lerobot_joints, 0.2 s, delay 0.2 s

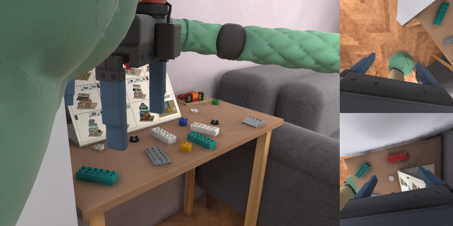R joints 92 -6 -81 59 -91 91 161, 859 314 905, 1 13 -99, 99 -10 -1, 110. L joints 79 92 -51 141 113 -107 77, 406 435 994, 0 0 -100, 41 -91 0, 110. Torso joints 478. Base. Camera 177 645 1113, 62 -71 -34, -75 -66 3
{"right_j1.pos": 91.7, "right_j2.pos": -6.0, "right_j3.pos": -81.0, "right_j4.pos": 58.7, "right_j5.pos": -90.5, "right_j6.pos": 91.1, "right_j7.pos": 160.7, "right_grip.pos": 100, "left_j1.pos": 78.9, "left_j2.pos": 92.1, "left_j3.pos": -50.6, "left_j4.pos": 141.2, "left_j5.pos": 112.6, "left_j6.pos": -106.8, "left_j7.pos": 76.5, "left_grip.pos": 100, "t1.pos": 478.1, "forward.pos": 0.0, "left.pos": 0.0, "turn_left.pos": 0.0}

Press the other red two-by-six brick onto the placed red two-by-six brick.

{"right_j1.pos": 87.2, "right_j2.pos": -9.1, "right_j3.pos": -84.0, "right_j4.pos": 54.5, "right_j5.pos": -93.3, "right_j6.pos": 85.7, "right_j7.pos": 158.7, "right_grip.pos": 100, "left_j1.pos": 78.9, "left_j2.pos": 92.1, "left_j3.pos": -50.6, "left_j4.pos": 141.2, "left_j5.pos": 112.7, "left_j6.pos": -106.8, "left_j7.pos": 76.7, "left_grip.pos": 100, "t1.pos": 478.2, "forward.pos": 0.1, "left.pos": 0.0, "turn_left.pos": 0.0}
